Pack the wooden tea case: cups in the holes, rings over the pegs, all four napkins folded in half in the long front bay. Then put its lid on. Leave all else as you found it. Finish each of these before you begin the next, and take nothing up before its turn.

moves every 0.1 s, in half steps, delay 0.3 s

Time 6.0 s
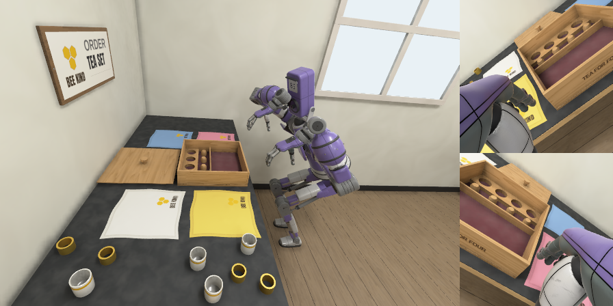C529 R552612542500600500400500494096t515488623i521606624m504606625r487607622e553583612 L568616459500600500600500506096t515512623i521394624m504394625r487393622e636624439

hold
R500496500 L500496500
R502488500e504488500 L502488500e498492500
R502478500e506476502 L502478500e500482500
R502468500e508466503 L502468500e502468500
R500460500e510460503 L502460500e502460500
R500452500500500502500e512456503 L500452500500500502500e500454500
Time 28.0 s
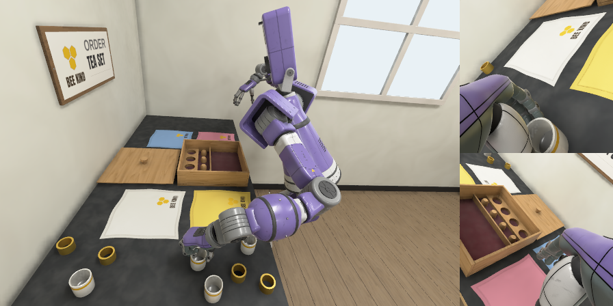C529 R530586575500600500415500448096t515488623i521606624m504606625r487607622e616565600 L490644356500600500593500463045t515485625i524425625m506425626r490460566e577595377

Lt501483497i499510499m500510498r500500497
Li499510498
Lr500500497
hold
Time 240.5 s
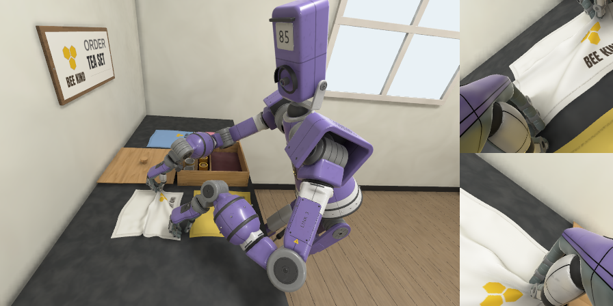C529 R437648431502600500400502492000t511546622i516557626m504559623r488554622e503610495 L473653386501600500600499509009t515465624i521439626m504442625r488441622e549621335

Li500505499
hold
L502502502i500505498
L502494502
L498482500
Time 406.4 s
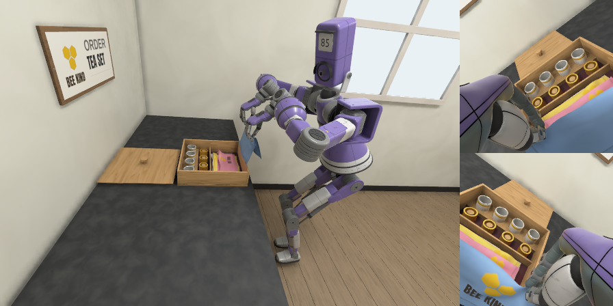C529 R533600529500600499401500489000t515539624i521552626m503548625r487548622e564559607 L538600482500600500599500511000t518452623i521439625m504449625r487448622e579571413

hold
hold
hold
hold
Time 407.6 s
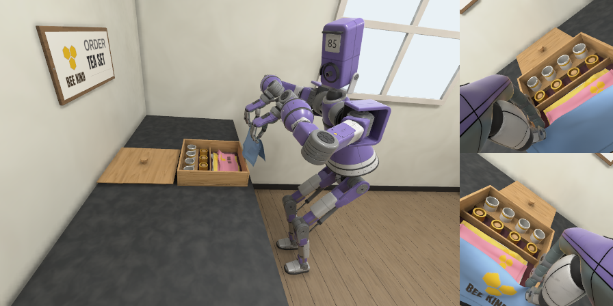C529 R537601526500600499401500489000t515539624i521552626m503548625r487548622e567559605 L541600480500600499599500511000t518452623i521439625m504449625r487448622e582571411

R492544497 L492544499
R486544497 L486544497
R478540497 L478540497
R470534498 L470534498
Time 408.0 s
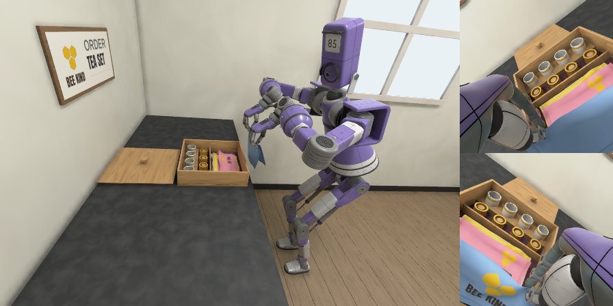C529 R536609526500600500401500489000t515539624i521552626m503548625r487548622e566564604 L541609480500600499599500511000t518452623i521439625m504449625r487448622e583577410

R462528498e496508494 L464530496
R460526497e494504492 L460526497e498504502
R460524495 L460524497
R462526496 L462524496
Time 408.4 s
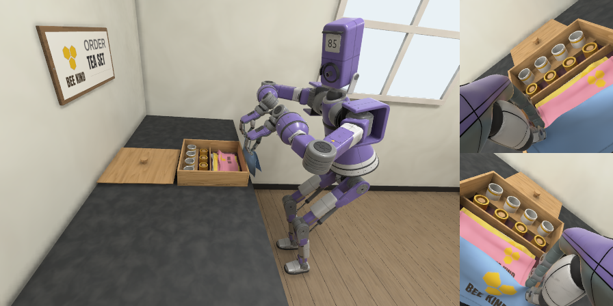C529 R531617525500600500401500489000t515539624i521552626m503548625r487548622e565568603 L536617479500600499599500511000t518452623i521439625m504449625r487448622e584580410

R462528496 L462528496
R462530496 L462530496
R462530496 L462530494
R464530496 L464530496
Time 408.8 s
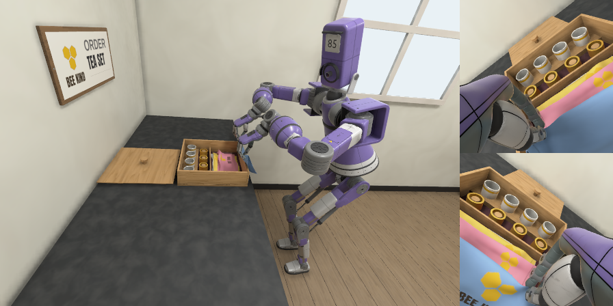C529 R522623524500600500401500489000t515539624i521552626m503548625r487548622e564570601 L527623478500600499599500511000t518452623i521439625m504449625r487448622e583581412

R466530496 L466530498
R468534498 L468536496
R472538498 L472538496
R476540498e495512486 L476540498
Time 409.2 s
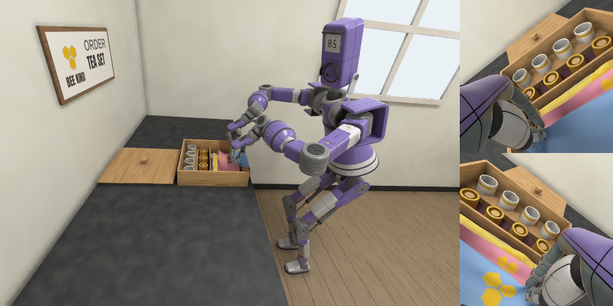C529 R513630523500600500401500489000t515539624i521552626m503548625r487548622e562574597 L518630477500600499599500511000t518452623i521439625m504449625r487448622e581585415

R478542497 L476542498
R474538498 L474540498
R470532498 L470532498e493508512
R466522496 L466522496e489500515
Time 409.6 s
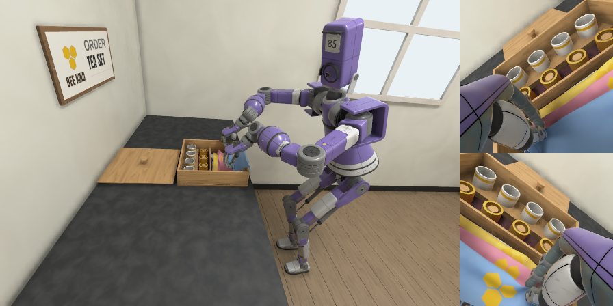C529 R508637523500600500401500489000t515539624i521552626m503548625r487548622e561577595 L513637476500600499599500511000t518452623i521439625m504449625r487448622e581588417

R462514496 L464512496
R466504496 L466504498
R472500498 L472500498
R478496497 L480496497
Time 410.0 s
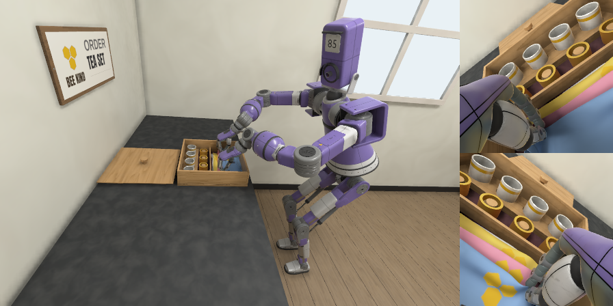C529 R501645522500600500401500489000t515539624i521552626m503548625r487547622e560580591 L506645476500600499599500511000t518452623i521439624m504449625r487448622e579590420

R486494499 L486496497
L492496499
R498500500
hold
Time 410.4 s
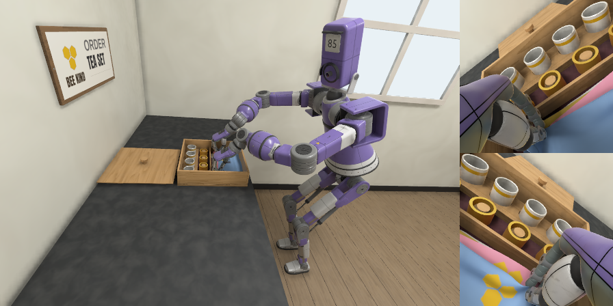C529 R494645521500600500401500489000t515539624i521552626m503548625r487548622e558580587 L499645475500600499599500511000t518452623i521439624m504449625r487448622e577590424

hold
hold
hold
hold
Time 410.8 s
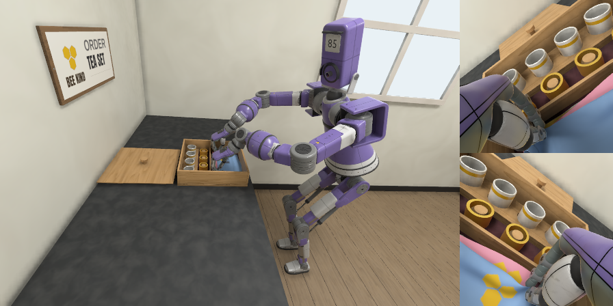C529 R494645521500600500401500489000t515539624i521552626m503548625r487548622e558580587 L499645475500600499599500511000t518452623i521439624m504449625r487448622e577590424

R500498500t501513496i499491497m501496498 Lt499492496m500504498
Rt501506498i500498498m501503499r500506500 L498498500t498501499i500502499m500498499r500495500
R498496500t500495500i500509500m501511500r499517502 L498498500502500500500t497514501i500498500m500490500r500490500
Rt500490501i500512500m500515500r500516500 L498498502t497519502i500496501m500489500
R500498500t499488501i500513500m500513500r501512500 L500498500t497520502m500487500r500491500
Ri500507500r501505498 Lt499510501m500493500
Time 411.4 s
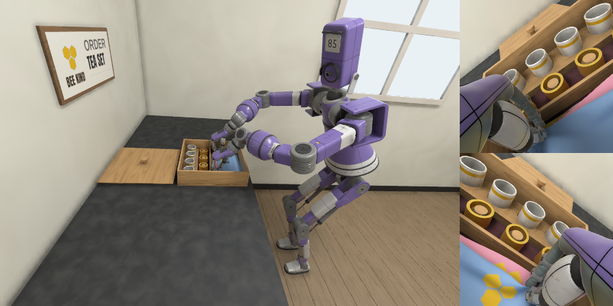C529 R494644521500600500401500489000t516539624i521553626m504551625r487550622e558580587 L499644475500600500599500511000t518452622i521439624m504448625r487445622e577589424

Rt500497500i500502500 Lm500497500
hold
Lt500499500
Rt500501500
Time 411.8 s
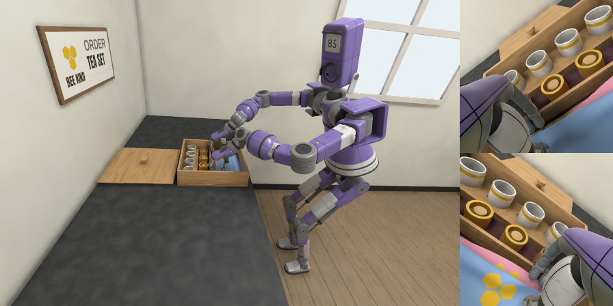C529 R494644521500600500401500489022t515528624i521566626m504565625r488565622e558580587 L499644475500600500599500511022t515472624i521435625m504435625r487435622e577589424

R500498500 L500498500
R500490500 L500490500500502500500
R500480502 L500480500
R500468502498500498500 L500468500
R502458500e499474508 L502458502
R504450500e499468508 L506450500
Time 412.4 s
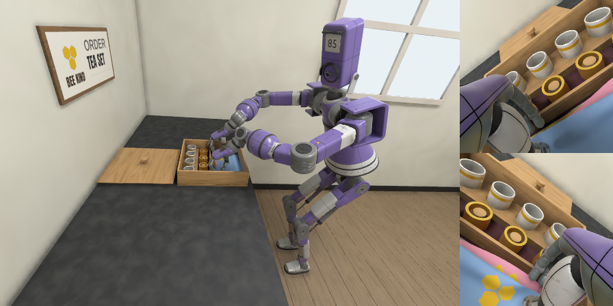C529 R494642521500600500401500489021t515529624i521565626m504566625r488566621e558579587 L498642475500600500599500510021t515471624i521435625m504435625r487434622e577588423

R506444502 L508446500
R512446501 L512448501
R516446503 L516446503e497470490
R518452505 L520452501
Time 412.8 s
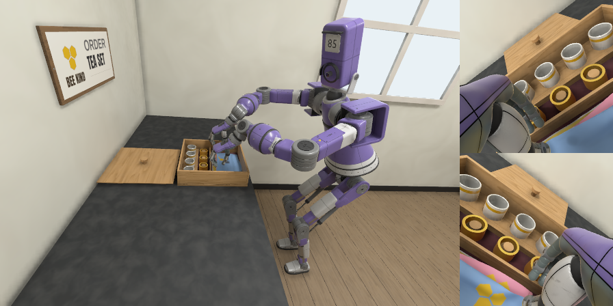C529 R494631522500600499401500489021t515529624i521565626m504566625r488566621e558573589 L500631475500600500599500510021t515471624i521435625m504435625r487434622e576584422

R520456503 L520456499
R520464503 L518462501
R516470503 L516470501
R512478501 L512478501
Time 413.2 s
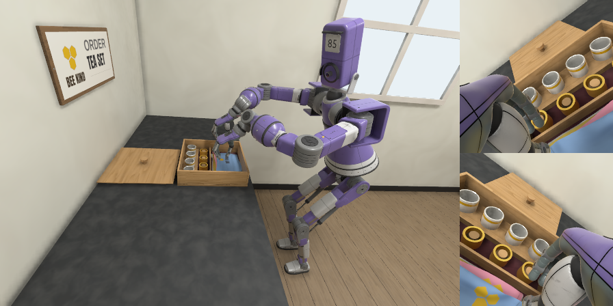C529 R498621522500600499401500489021t515529624i521565626m504566625r488566621e559570592 L503622475500600500599500510021t515471624i521435625m504435625r487434622e576580419

R510486501 L508484500
R504492502
L502498500
hold
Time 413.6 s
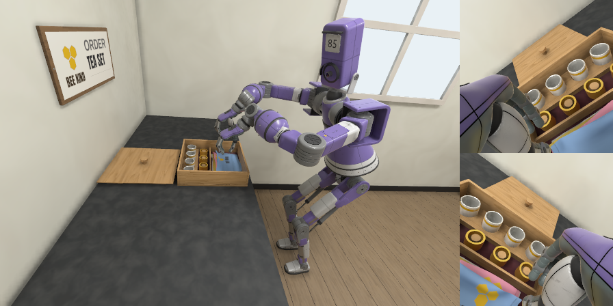C529 R501615523500600499401500489021t515529624i521565626m504566625r488566621e560567594 L506615476500600500599500510021t515471624i521435625m504435625r487434622e577577418

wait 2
Lt500505501i500494502m500498501r500501499
Lt500517503i501483503m500487503r501512492
Lt500528502i502468501m501475503r502522476
Lt501532498i502467497m502471501r503524457
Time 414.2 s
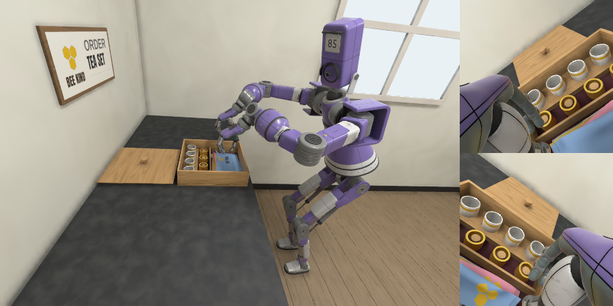C529 R502615523501600499401500489021t515529624i521565626m504566625r488566621e560566594 L507615476500600500599500510021t515471624i521435625m504435625r487434622e577577418

Lt500525496i502477496m502473498r502514459
Lm502482497r501503474
Lm501490498r500498487
hold
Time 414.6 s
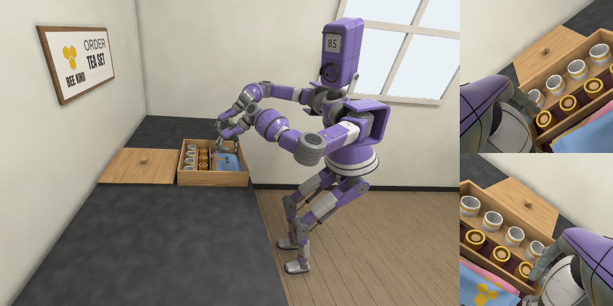C529 R502615523501600499401500489021t515529624i521565626m504566625r488566621e560566594 L507615476500600500599500510074t515498627i523405627m505412628r489457596e577577418

R502500500 Lt500497501i500503501m500502500r500500496
R512500507e507492514 L494502498t500491501i500508501m500509500
R523502519 L488506499t500489501i500511501m500511500
R536502532500498500500 L480508499498502500500t500488500i500512500m500511500
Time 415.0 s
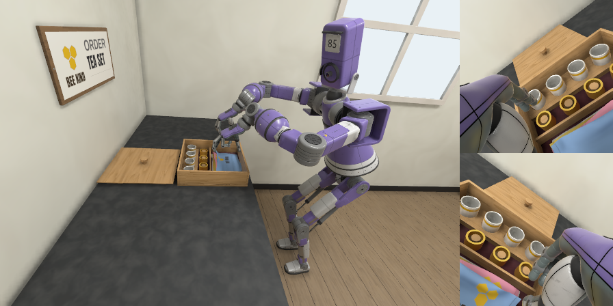C529 R502615523501600499401500489021t515529624i521565626m504566625r488566621e560566594 L507615476500600500599500510096t515512623i524394624m506394626r490459568e577577418

R549502541 L474510498t500489500i500510500m500511500
R557502547500498500500 L470512498500502500500t500493500i500505500m500507500
R563502552 L468514498t500494500i500503500
R565502554502498500500 L466514498500502500500t500497500m500502500
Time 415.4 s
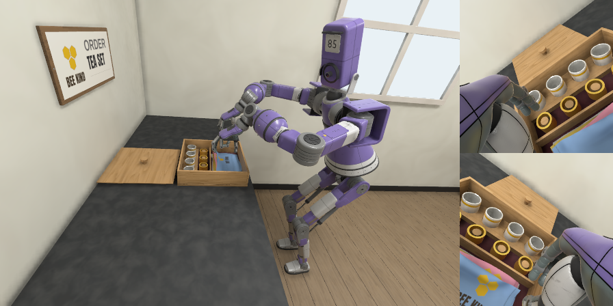C529 R506615527500600499401500489021t515529624i521565626m504566625r488566621e563566599 L504616475500600500600500510079t515500624i524406626m506405626r490460566e576577419

R565502552e556494555 L466512498i500504500m500504500e491494515
R561504550500498498500e557492553 L468512496500502500500t500497500i500501500m500502500e493498514
R555502545500498498500 L472510498t501490500i500504500m500505499r500499498e493502514
R549502541 L476514498500502502500t501500500i500499500m500501500r500499500
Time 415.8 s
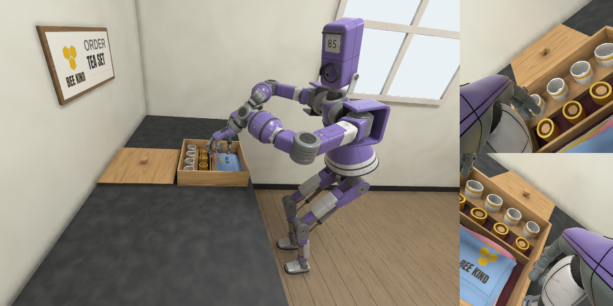C529 R520615538499600500401499487021t515529624i521565626m504566625r488566621e573566612 L497619475501600500600499508064t515492624i524412626m506412626r490460566e574578422

R538502532 L480508497500502502500t500502500i500501500r500500501
R530502524502498500500 L484506499
R519500517 L488504499
R511500509
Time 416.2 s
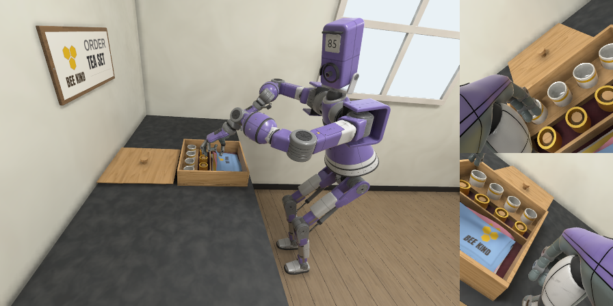C529 R533616549500600500401500486021t515529624i521565626m504566625r488566621e587566624 L490622474500600500600500506056t515487625i524415626m506416625r490459565e572578426

R502502502500500498500
hold
R500500500 L500500500
B501500500
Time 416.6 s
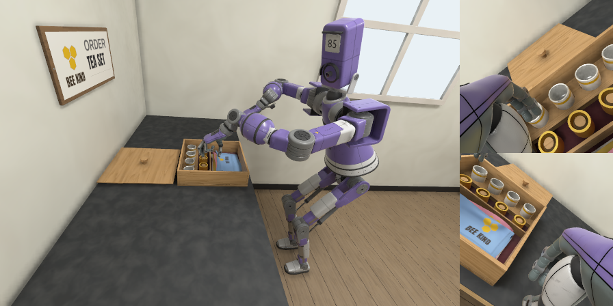C529 R537616552499600501401499485021t515529624i521565626m504566625r488566621e590566626 L488622474500600500600500506059t515490625i524415626m506416626r490460566e571578427

B506498500
B515495500
B525493500
B536490500
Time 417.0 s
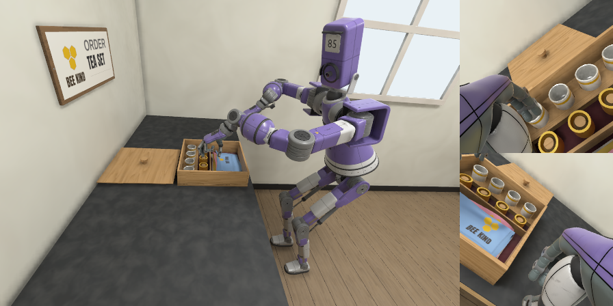C529 R537616552500600501401500485021t515529624i521565626m504566625r488566621e589566626 L488622474500600500600500506059t515490625i524415626m506416626r490460566e570578427

B544488500
B551485500
B557484500
B561483499
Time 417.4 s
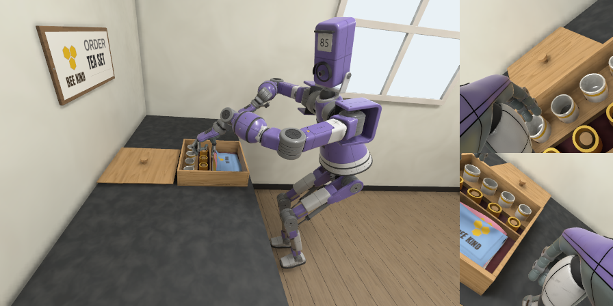C529 R527616554500600501401500485021t515529624i521565626m504566625r488566621e580566628 L478622475500600500600500506059t515490625i524415626m506416626r490460566e561578429

B564482499
B563482500
B561482500
B558483500
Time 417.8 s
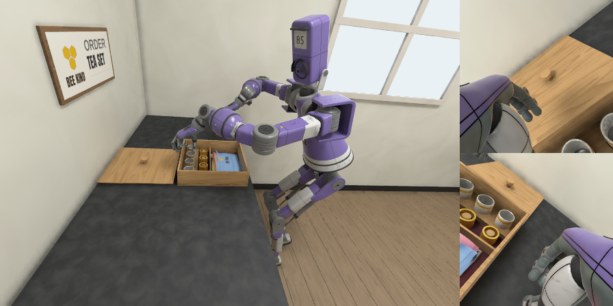C529 R502616558500600501401500485021t515529624i521565626m504566625r488566621e555566632 L453622480500600500600500506059t515490625i524415626m506416626r490460566e536578433

B553485500
B545488500
R504498498 B537490500
B528492500
